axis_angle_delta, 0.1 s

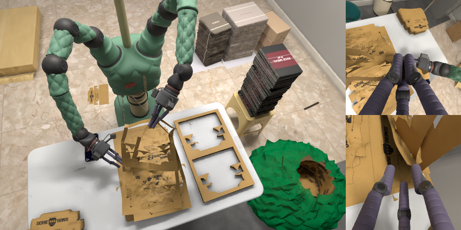R 668 -202 858, 69 62 -38, 28 25 93, 29. L 663 -17 1180, 50 -67 -54, -12 -67 73, 5. Camera 1064 -86 1989, -45 18 -87, 30 95 4

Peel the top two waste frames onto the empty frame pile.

right position: 1.2 1.6 -0.9; rotation: -0.23 -0.88 -0.41 0.1
left position: 0.0 0.0 0.0; rotation: -0.79 0.55 -0.27 0.1; gripper: 0.0
